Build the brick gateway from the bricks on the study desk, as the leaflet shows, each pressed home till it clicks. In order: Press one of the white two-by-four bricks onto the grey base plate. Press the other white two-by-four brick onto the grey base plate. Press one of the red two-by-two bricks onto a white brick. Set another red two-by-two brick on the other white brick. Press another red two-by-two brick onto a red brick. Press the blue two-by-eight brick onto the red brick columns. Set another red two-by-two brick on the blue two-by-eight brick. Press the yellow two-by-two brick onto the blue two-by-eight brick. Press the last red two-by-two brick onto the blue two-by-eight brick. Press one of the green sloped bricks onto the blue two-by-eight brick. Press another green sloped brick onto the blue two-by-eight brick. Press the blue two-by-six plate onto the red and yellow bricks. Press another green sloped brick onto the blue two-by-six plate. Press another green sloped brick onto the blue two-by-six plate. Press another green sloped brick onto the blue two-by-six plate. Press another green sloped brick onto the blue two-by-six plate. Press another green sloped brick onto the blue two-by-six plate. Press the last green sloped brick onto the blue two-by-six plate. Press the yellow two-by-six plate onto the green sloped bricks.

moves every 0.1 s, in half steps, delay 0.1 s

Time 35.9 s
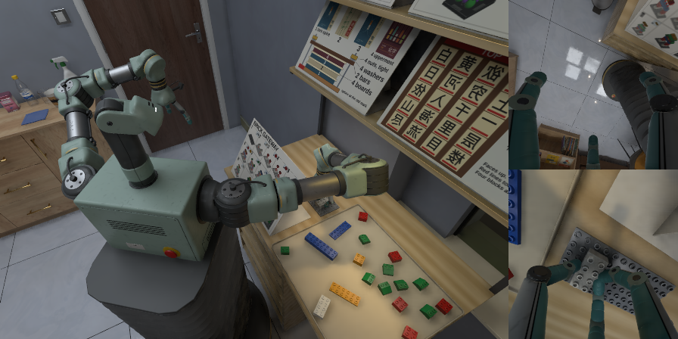C543 R551727435503600494457507590022t500472646i506514640m494514641e563634379 L399649488500600500598500479142t500582647i571459647m429459647e334601462

Rt500490500i524509506m476509506
Rt500488501i526509506m474509506
Rt500492501i517504503m482502503
Rt500498500i514503502m486502502
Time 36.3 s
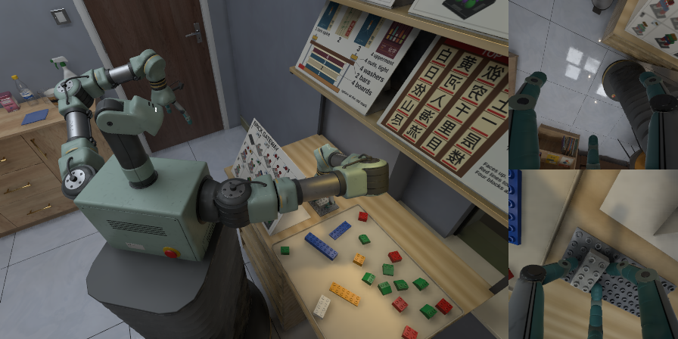C543 R551727435503600494457507590049t500464646i523520645m477519645e563634378 L399649488500600500598500479142t500582647i571459647m429459647e334601462

Ri506498500m489500501
Ri504497500m496499500
hold
R499486497i504497501
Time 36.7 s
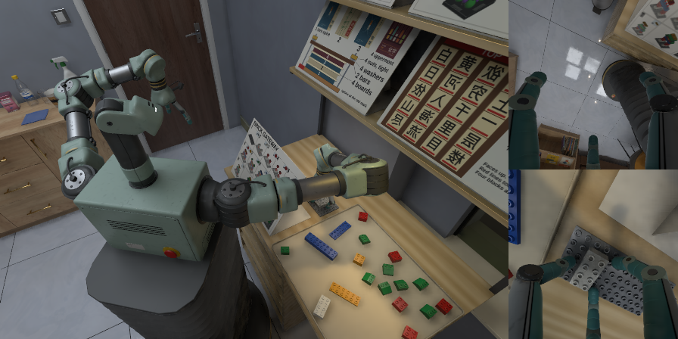C543 R551727436503600494457507590061t500462646i532521646m467519646e563634378 L399649488500600500598500479142t500582647i571459647m429459647e334601462

R497462495
R497450476500490500500
R498452442500472500500i499500500m502500500
R500466403500444500500i497501499m503500500
